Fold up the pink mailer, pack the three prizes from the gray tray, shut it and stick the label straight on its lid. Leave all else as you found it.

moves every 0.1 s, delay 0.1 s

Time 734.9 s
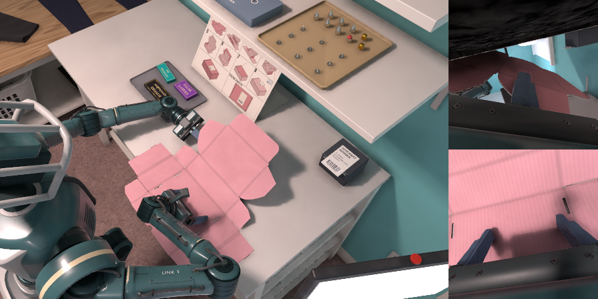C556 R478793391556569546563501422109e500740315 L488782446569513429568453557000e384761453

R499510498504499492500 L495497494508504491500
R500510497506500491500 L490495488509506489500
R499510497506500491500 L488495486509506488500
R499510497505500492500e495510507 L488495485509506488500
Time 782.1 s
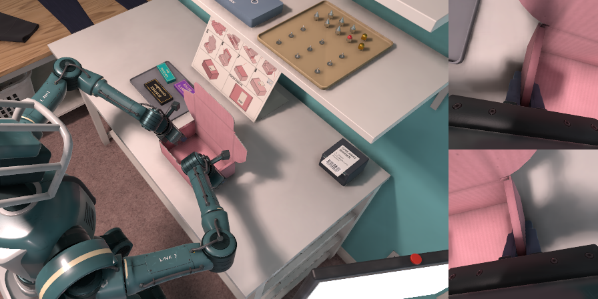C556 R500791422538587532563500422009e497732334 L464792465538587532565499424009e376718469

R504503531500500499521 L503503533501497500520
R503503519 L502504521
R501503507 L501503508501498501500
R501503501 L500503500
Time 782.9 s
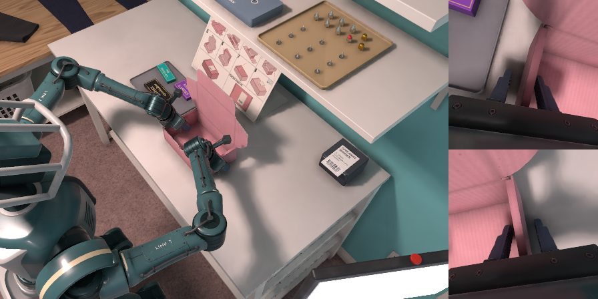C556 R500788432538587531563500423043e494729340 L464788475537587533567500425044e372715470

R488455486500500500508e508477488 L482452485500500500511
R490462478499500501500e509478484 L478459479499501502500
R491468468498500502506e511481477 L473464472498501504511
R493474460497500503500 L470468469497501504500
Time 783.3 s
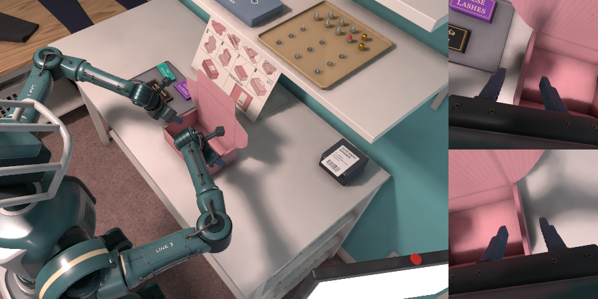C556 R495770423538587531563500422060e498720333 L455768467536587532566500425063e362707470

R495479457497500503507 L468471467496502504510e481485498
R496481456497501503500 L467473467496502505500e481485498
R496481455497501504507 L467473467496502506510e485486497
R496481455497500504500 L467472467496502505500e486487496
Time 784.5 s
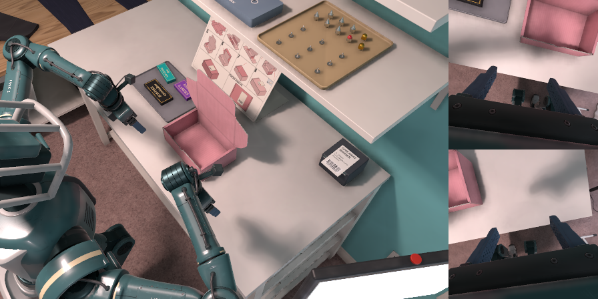C556 R489745369527594522563501422088e502711289 L430745442527594522563501422087e350697468

hold
hold
B501503499
R500500500 B502509496
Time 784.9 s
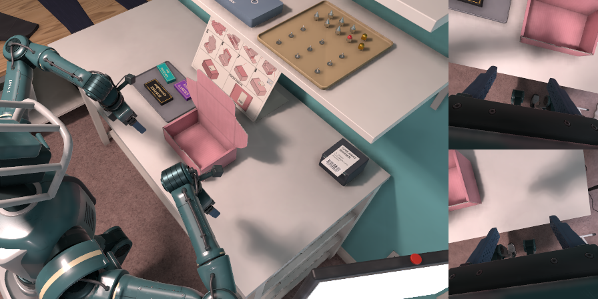C556 R489745370527594522563500422088e502711289 L430745442527594522562501422087e350697468

B503516493
B504522490
B505527488
B507530486
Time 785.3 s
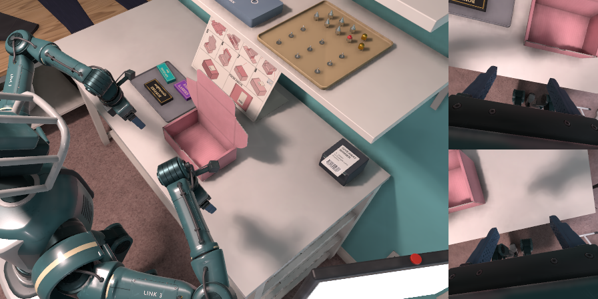C556 R486745375527594521560500420088e496711294 L429746449527594521560501420087e350697477

B507533485
B507533484
B507532485
B506529487
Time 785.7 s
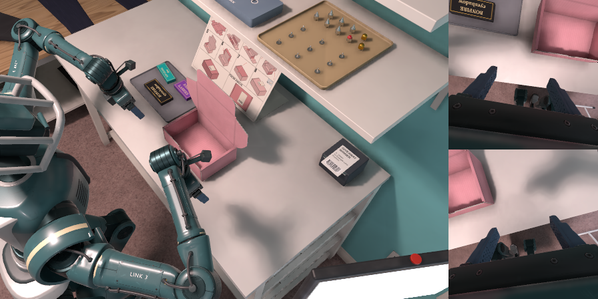C556 R481745383528594520556500417088e487711302 L427746460528594520556500417087e350697492

B505524489
B504519491
B503512494
B501505497
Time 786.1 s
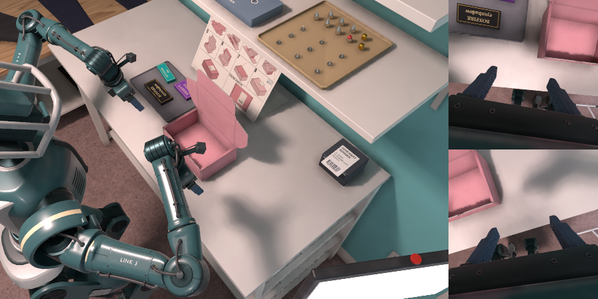C556 R478745389529594519554500416088e482711307 L427746467529594519554500416087e350697501

B507502500
B521502500
B534503500
B537504500
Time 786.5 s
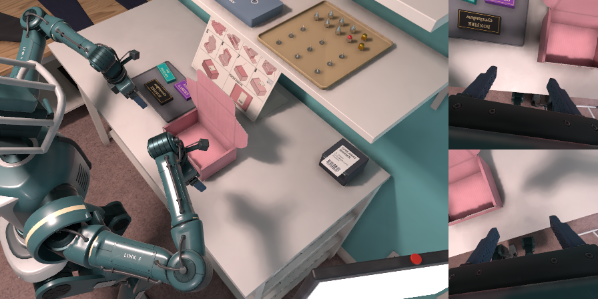C556 R484745393529594519554500416088e488711312 L433745472529594519554500416087e356697506

B529503500
B513502500
hold
hold
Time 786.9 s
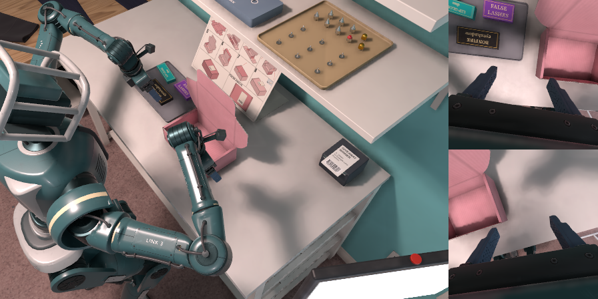C556 R491745398529594519554500416088e494711317 L439746477529594519554501416087e363697511

hold
hold
hold
hold
L500500500506520504500
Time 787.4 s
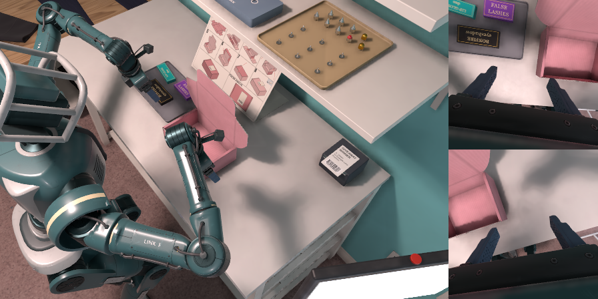C556 R490745398529594519554500416088e494711317 L439746477529594519554501416087e362697511

L500500500512540508500
L500500500514546509500
L500501503513544509497e498500500
L498508517508533509500
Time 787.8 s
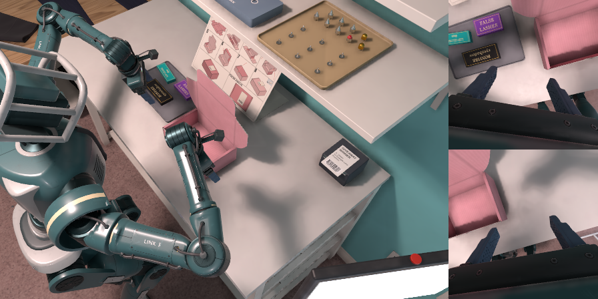C556 R490745398529594519554500416088e494711317 L439746477529594519501519402087e362698511

L496514532502522508500
L495518540498516508500
L495518541498515508495
L495518540499515507500
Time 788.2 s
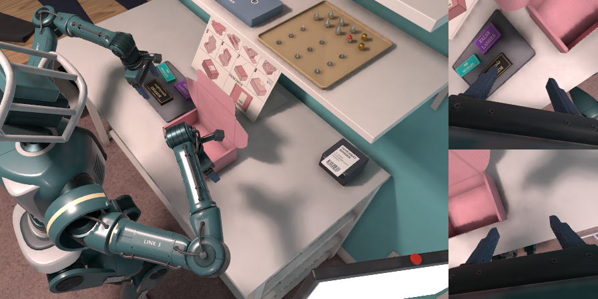C556 R490745398529594519554500416088e494711317 L437752491522597512466519408080e354704513

L495517540499515507497
L495517540498515508500
L495518540498515508497e502504501
L495520537499515507500e505503501
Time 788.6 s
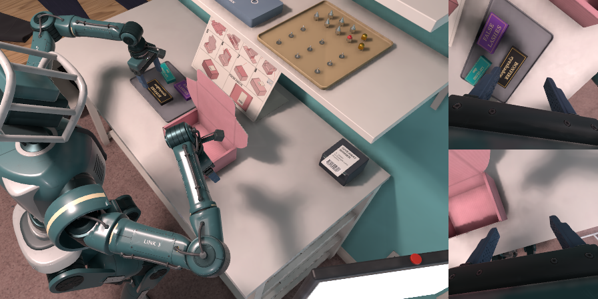C556 R490745398529594519554500416088e494710317 L435759508513599504444511418074e353708513

L496522532499515507500e508504501
L496530520499515508500e511506501
L497535509499514507500
L499523502500509504500
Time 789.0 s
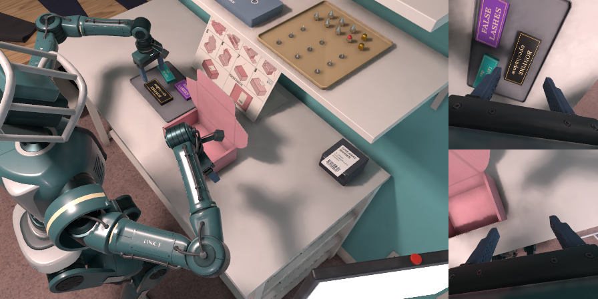C556 R490745398529594519554500416088e494711317 L433771520502600500426502433073e357711514

L500508500
hold
L500500500
L500502501500500500503
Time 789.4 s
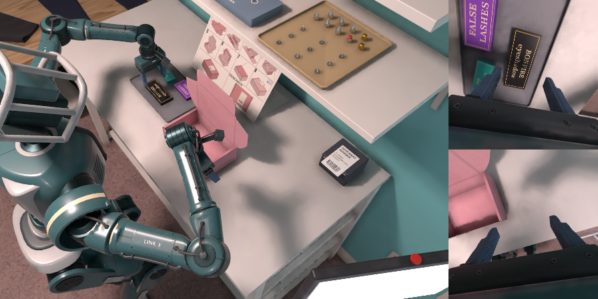C556 R490745398529594519554500416088e494711317 L433775520500600500422500437073e358712514

L501514502
L502527502500501500504
L503532503500502500500
L503531504
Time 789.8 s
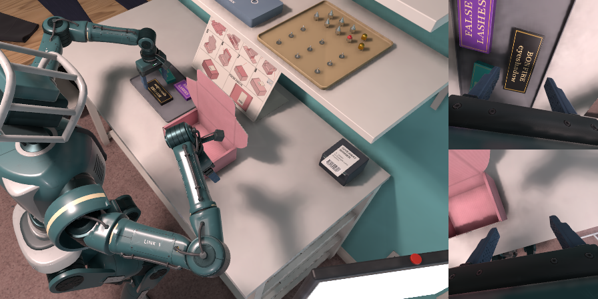C556 R490745398529594519554500416088e494711317 L433783521500600500422500438078e360715514

L501523502
L500515501
L500509500
L500505500
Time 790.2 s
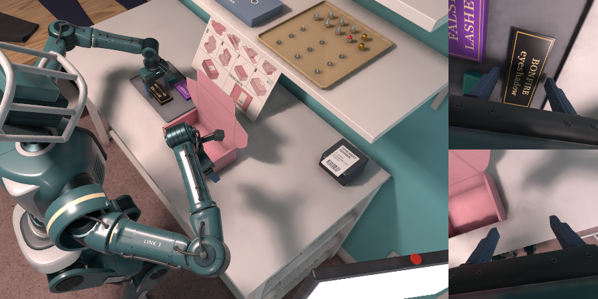C556 R490745398529594519554500416088e494711317 L434792522500600500421500438078e362718514

hold
hold
L500500500500500500493
hold
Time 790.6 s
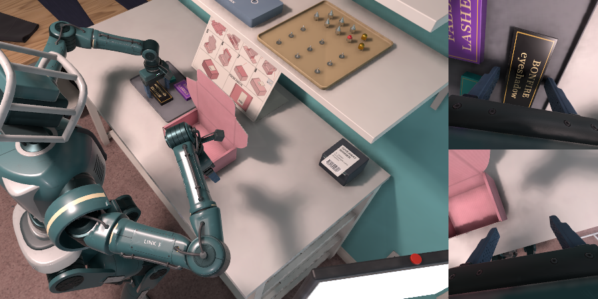C556 R490745398529594519554500416088e494711317 L434793522500600500421500438077e362718514

L500500500500500500493
hold
L500500500500500500493
hold
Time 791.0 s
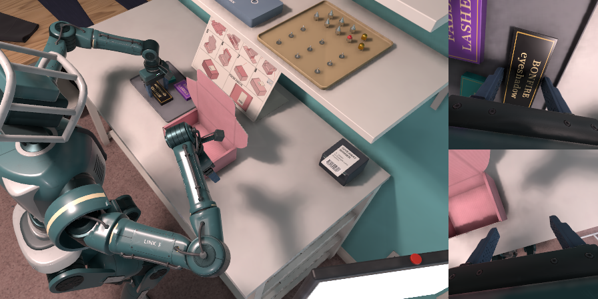C556 R490745398529594519554500416088e494711317 L434793522500600500421500438062e362718514

L500500500500500500495
hold
L500500500500500500493
hold
L500498500
L500490500
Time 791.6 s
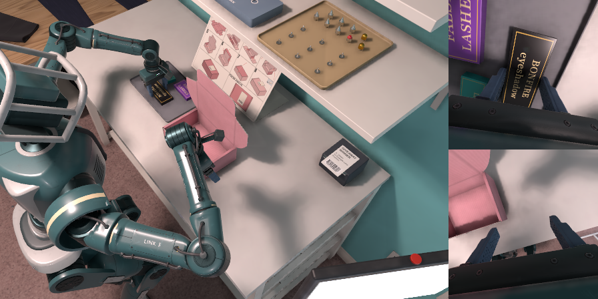C556 R490745398529594519554500416088e494711317 L434793522500600500421500438057e362718514

L500479500e498491500
L500465500e495484499
L501453498
L504451491
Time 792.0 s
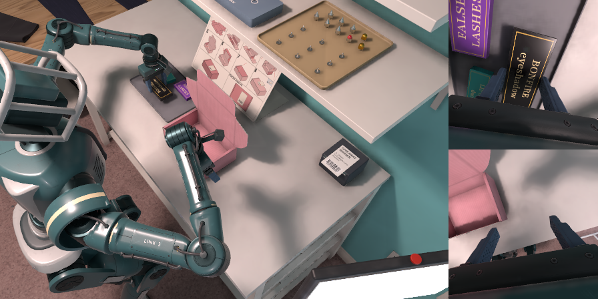C556 R490746398529594519554500416088e494711317 L434782522500600500421500438057e360712514

L509456483
L515471470
L519485459
L521493454e524491497
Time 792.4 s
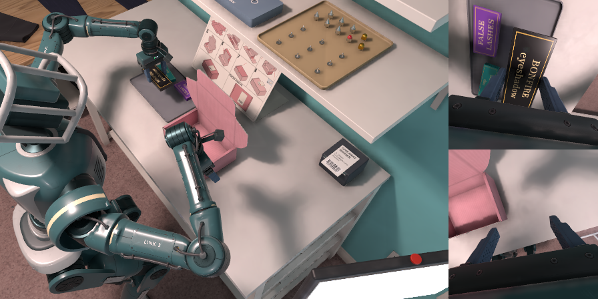C556 R490745398529594519554500416088e494711317 L439766512500600500421500438057e365708513

L521496453e528489495
L522497453
L522498453
L522497454500499499500
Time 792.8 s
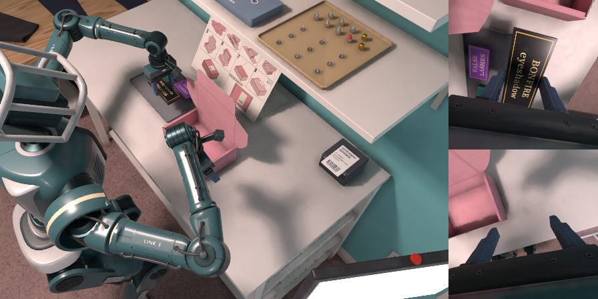C556 R490745398529594519554500416088e494711317 L449764491500600500421500438057e378704510

L522497454
L524498454e537493484
L527499456499500500500e539492480
L531501459
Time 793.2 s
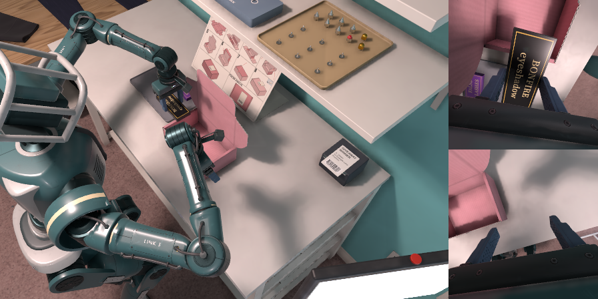C556 R490745398529594519554500416088e494711317 L459763471500600500422500438057e394701503

L533502461
L535504462
L533504465
L521502479e522501480
